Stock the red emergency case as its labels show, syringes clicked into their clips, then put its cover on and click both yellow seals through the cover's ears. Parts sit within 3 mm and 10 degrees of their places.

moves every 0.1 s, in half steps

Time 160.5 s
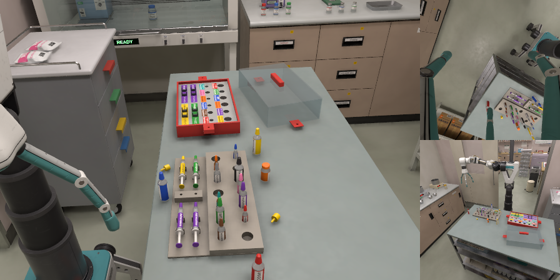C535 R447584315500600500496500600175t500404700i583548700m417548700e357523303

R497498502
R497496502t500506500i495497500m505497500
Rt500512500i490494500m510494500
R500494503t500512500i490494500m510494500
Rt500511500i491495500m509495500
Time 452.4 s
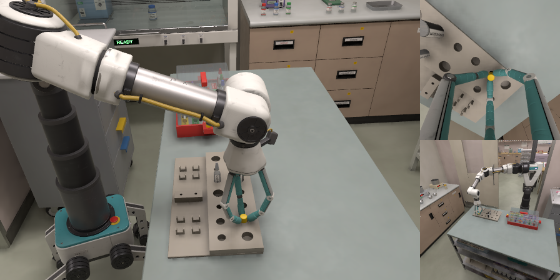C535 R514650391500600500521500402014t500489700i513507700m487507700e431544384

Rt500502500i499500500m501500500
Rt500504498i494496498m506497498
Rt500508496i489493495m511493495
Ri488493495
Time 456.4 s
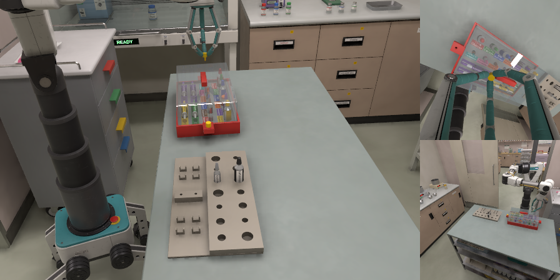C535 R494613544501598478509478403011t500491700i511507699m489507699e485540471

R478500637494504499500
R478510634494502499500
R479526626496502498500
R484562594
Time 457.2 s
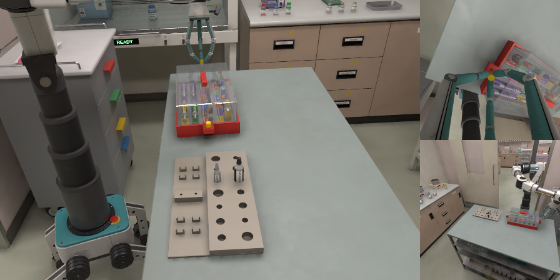C535 R490633572501596473506473404011t500491700i511507699m489507699e478549504

R498556481502500499500
R499534486
hold
hold
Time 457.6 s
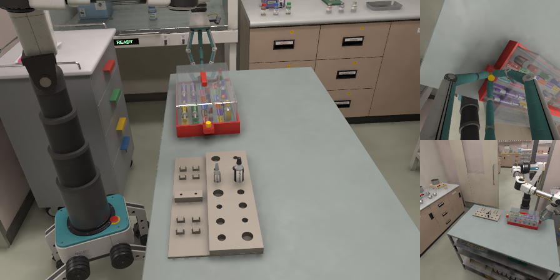C535 R490639570502597474506474404011t500491700i511507699m489507699e479553502

R496498501
hold
R496498501
R495500497
R495504494
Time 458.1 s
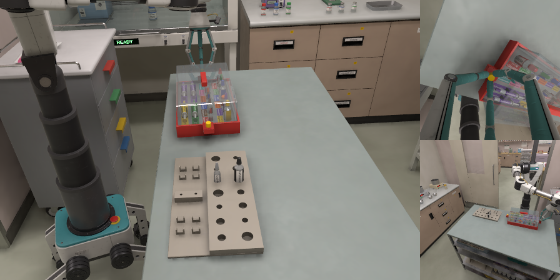C535 R490639570502597474506474404011t500491700i511507699m489507699e479553502

R495508494
R496510495
R496510498
R497508500
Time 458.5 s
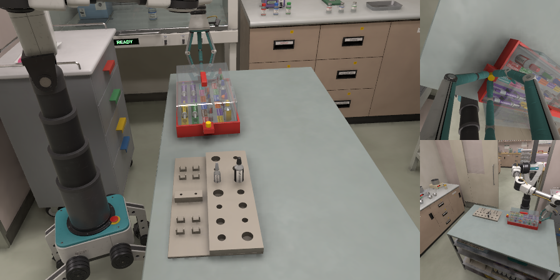C535 R489641569502597474506474404011t500491700i511507699m489507699e479554501

R497508500
R496510498
hold
R498510497
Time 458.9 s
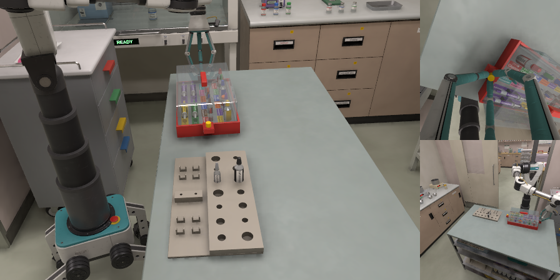C535 R489641569502597474506474404010t500491700i511506699m489507699e479554501

hold
hold
R498500497
R498492497
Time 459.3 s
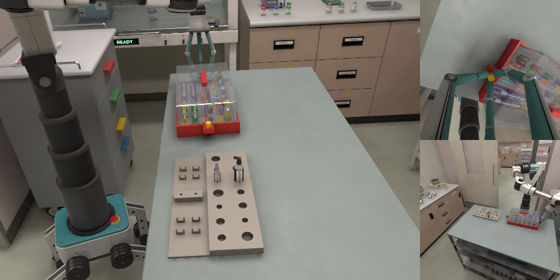C535 R489641569502597474506474404010t500491700i511506699m489506699e479554501

R499486498
R500480500
hold
hold
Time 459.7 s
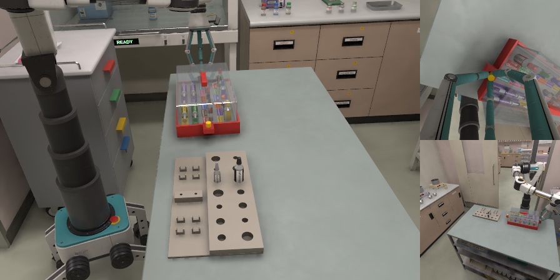C535 R489639569502597474506474404011t500491700i511507699m489507699e479553500

hold
hold
R497502505
R495506507
R495510507
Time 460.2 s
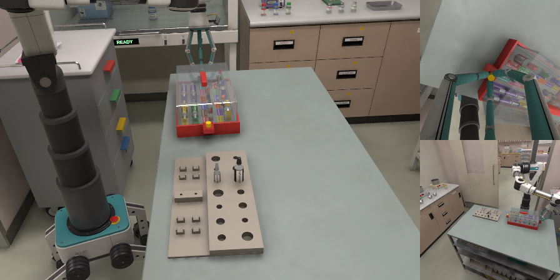C535 R489639569502597474506474404011t500491700i511507699m489507699e479553501

R495510504
R497510502
R497508500
R498508497
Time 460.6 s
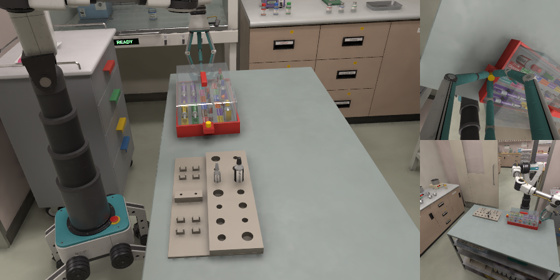C535 R489641570502597474506474404011t500491700i511507699m489507699e479554501

R498506494
hold
hold
Rt500506498m511495496
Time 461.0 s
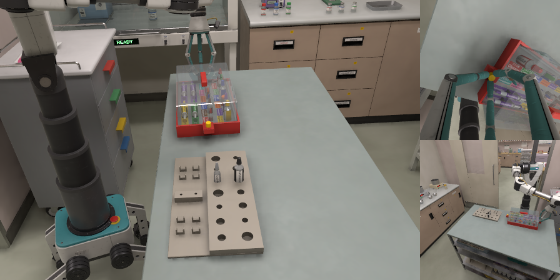C535 R489642569502597474506474404011t500492699i511507700m489507699e479555501

Rm512495496
hold
Rt500504498i491495497m509496497
Rt500501499i497498499m503499499
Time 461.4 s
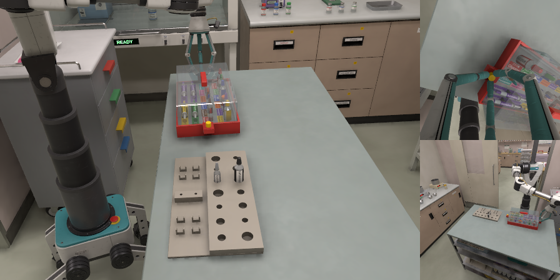C535 R489642569502597474506474404011t500492699i512507700m489508699e479555501

R497496502t500499500i501500500m499500500
R497494502i501501500m499501500
R497492502t500498501i501501500m498501500
R497486500503500500500t500497500i502501500m498501500
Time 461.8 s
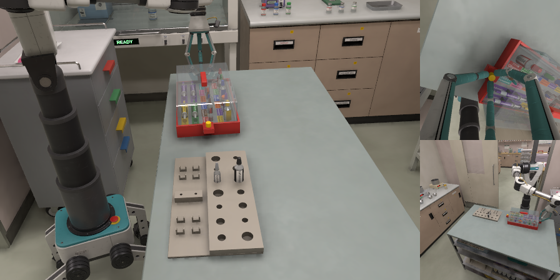C535 R489642569502597474506474404015t500490700i514509700m487509700e479554501

R497478500506500501500t500492500i504502500m495502500
R499474498508500501500t500492500
R499474498508500501500i501500499m499500500
R497482500
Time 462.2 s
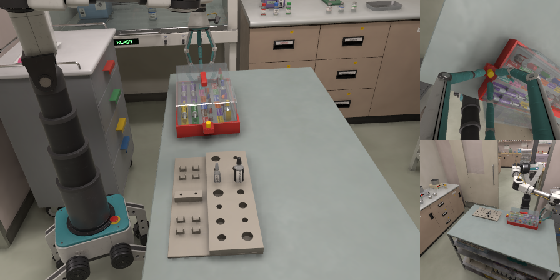C535 R489638569501598479506478403025t500482700i516510700m483510700e480553497

hold
hold
hold
Rt500503500i498499500m503498500
R496500501t500505500i496498500m504497500
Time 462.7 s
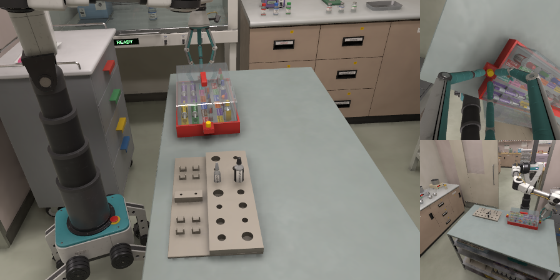C535 R489637569501598479506479402023t500482700i516509699m485509700e481552496

R497502500t500505500m505497500
Rt500505500i496498500m505497500
R497502500499498498500t500505500i496498500m505497500
R496502498t500505500i496498500m505497500
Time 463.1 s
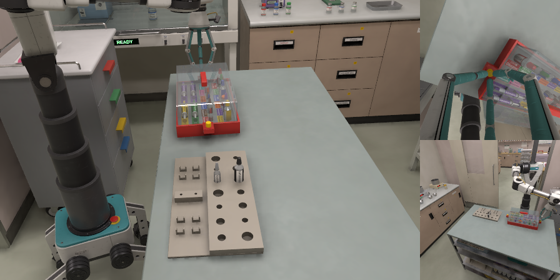C535 R489638569501598479507479402010t500489700i511507699m491505700e481553496

R496502498t500505500i496497500m505497500
R496504498t500505500i496497500m505497500
R497512500t500505500i496497500
R497522500i496498500
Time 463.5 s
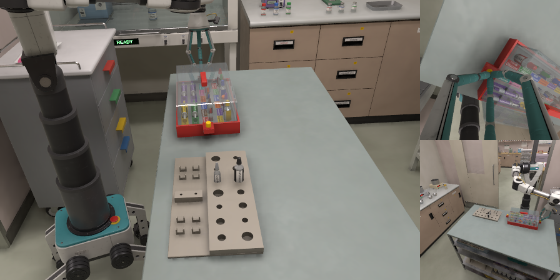C535 R489639568502598479507479403000t500494700i507504700m495503700e481553496

R497528500t500503499i499499500m503498499
R497534500t500508497i490494496m511492495
R499534498
Rt500507497
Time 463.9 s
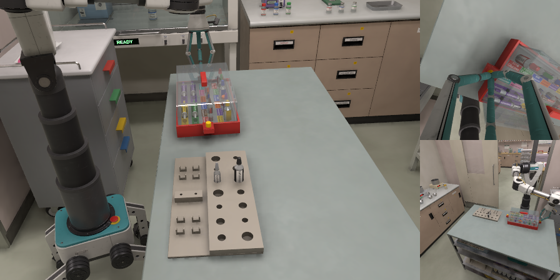C535 R489640569502598479507479403000t500497699i507505699m495506699e480554497

hold
hold
hold
R500522497t500505498i492494497m509492497
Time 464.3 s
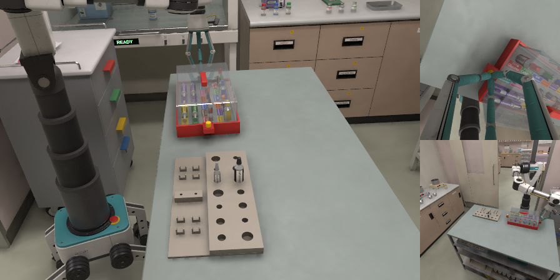C535 R489640569502598479507478403000t500497699i507506699m495506699e480554497

R499514498t500497500i499497499m501496499
R499506498t500488500i506502500m492502500
R497498500t500485501i509504501m489504501
R498490501t500487501i511504502m488504502
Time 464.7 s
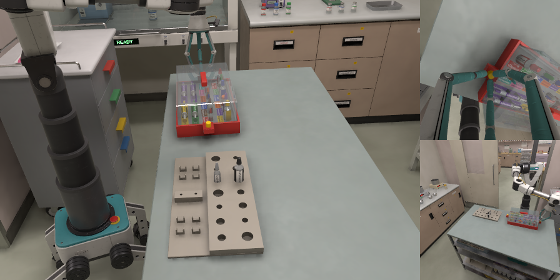C535 R489641568502598478507478403014t500486699i511507698m489507699e480554497

R497482502t500495500i506503501
R497488502t500499500i501501500m499501500
R495502504t500501500i499500500
R497514502m501500500
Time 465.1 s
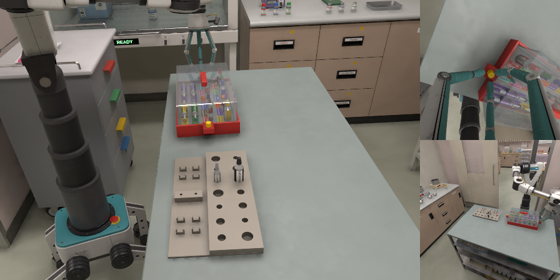C535 R489640569502598479507478403025t500481699i516510699m484510700e480553497

R497518502
R497512500
hold
hold
hold
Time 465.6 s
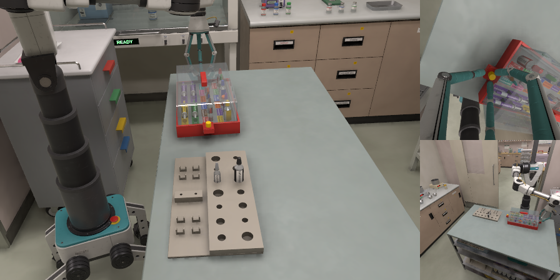C535 R489642569502598478507478403024t500482699i516509699m484510700e480555497

Rt500503500i498498500m503498500
Rt500505500i496497500m505497500
Rt500505500m505497500
Rt500505500i495498500m505497500
Rt500505500i500501500m501499500
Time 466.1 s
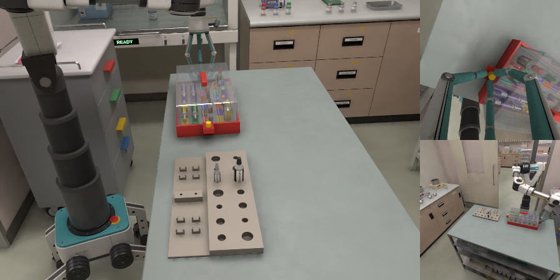C535 R489642569502598478507478403015t500487699i514507700m488507700e480554497

Rt500505500m501500499
Rt500505500i500500499
Rt500505500
Rt500501500i498499500
Rt500502499i495498499m505497499
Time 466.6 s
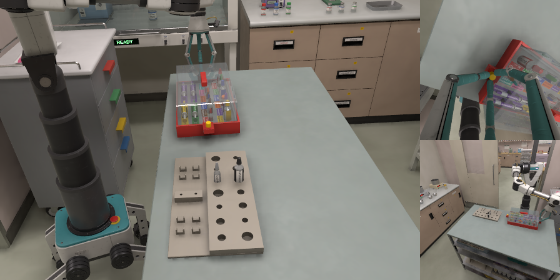C535 R489642569502598479507478403011t500493700i514508700m488507700e480554497

Rm505496498
R498494501t500503498
R498490501t500503499
hold
Rm505499499
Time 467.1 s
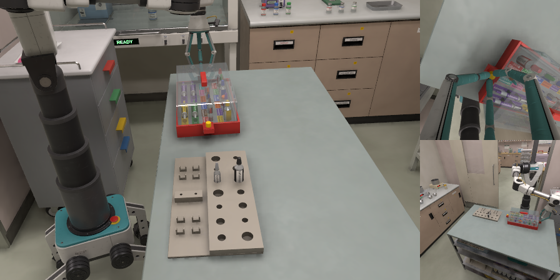C535 R489641569502598479507479403007t500494699i511507699m490505699e480554497

hold
Ri498499499m503499499
Rm503499499
Rm502499500
R497498500t500501500i500500501m501500500
R497496500t500499500i501501500m500501500
Rt500498500i502501500m499501500
R498494501t500498500i503502500m498502500
R497484505t500498500i503502500m497502500
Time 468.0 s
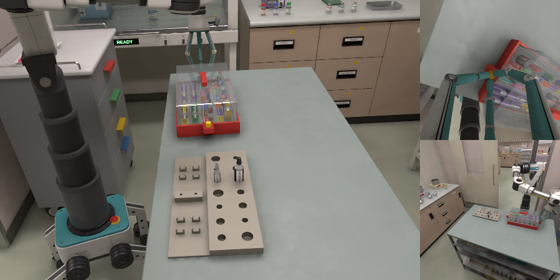C535 R489641569502598478507478403010t500492699i512508699m489506699e480554497

R496470508t500493500i505503500m494503500
R495450517t500490500i505503500m495503500
R494434522i503501500
R495420529i500499500
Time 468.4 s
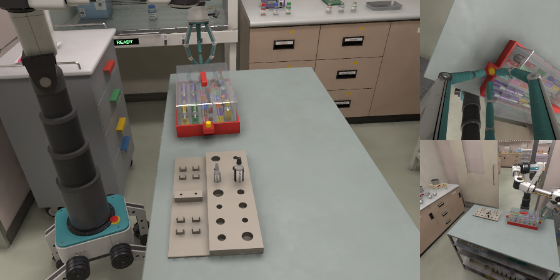C535 R489632571502598479507479403024t500482699i517510699m484509699e480550498

R495412532
R495422529
R496436524
R495462514
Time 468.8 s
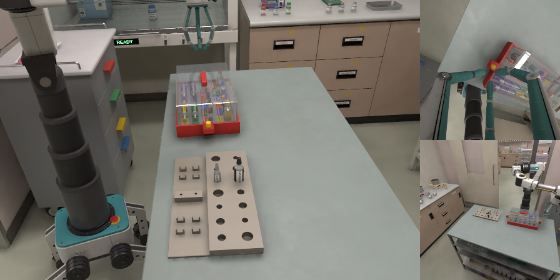C535 R489620576502598479507479403024t500482699i516509699m484509699e479544503

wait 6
R498500501
hold
hold
hold
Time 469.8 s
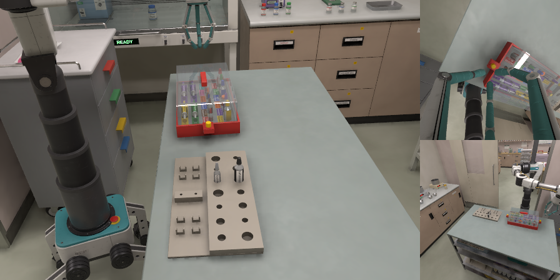C535 R489619576502598479507478403024t500482699i516509699m484509699e479543503

R490482497t500496500i503502500m497502500
R483464495t500490500i508505500m492505500
R478450492t500486500i512507500m488507500
R477446490t500484500i514509500m486509500
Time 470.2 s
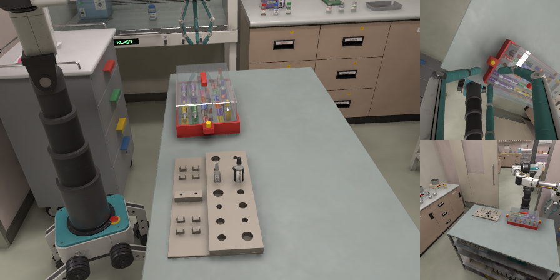C535 R486613575502598479507479403047t500470699i526515699m474515699e480540502

R477446490t500486500i512507500m487507500
R478446492t500492500e501462489
R478446492e501456492
R478450492e499454493
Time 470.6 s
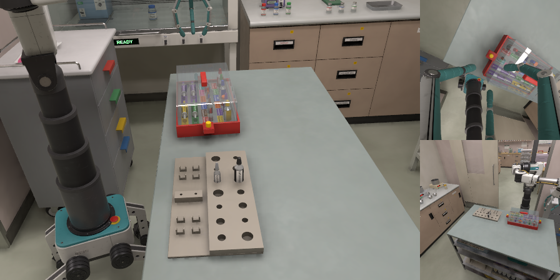C535 R483604574502598479507479403069t500459699i535520699m464520699e480534500

R483466495e499472493
R490484497
hold
hold
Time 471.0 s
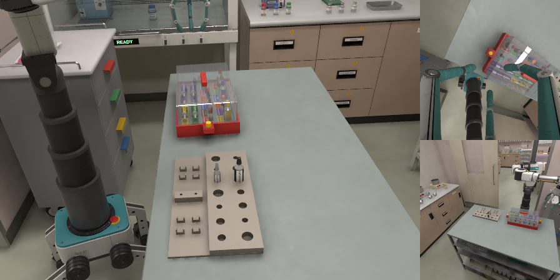C535 R482601573502598479507479403069t500459699i535520699m464520699e480530499

hold
hold
hold
hold
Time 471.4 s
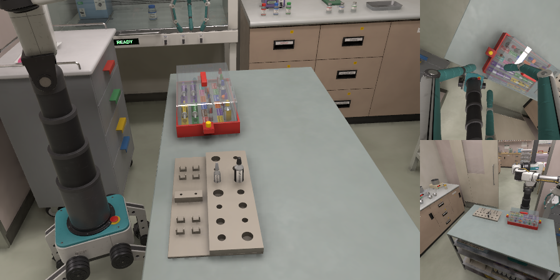C535 R482601573502598479507478403069t500459699i535520699m464520699e480530499

hold
hold
hold
hold
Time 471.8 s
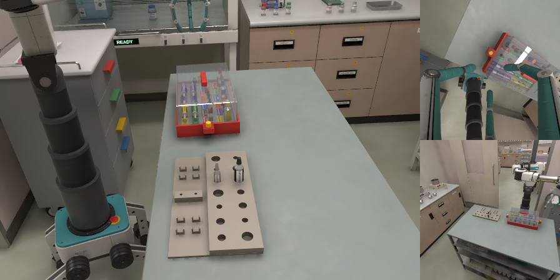C535 R482601573502598479507478403069t500459699i535520699m464520699e480530499

done
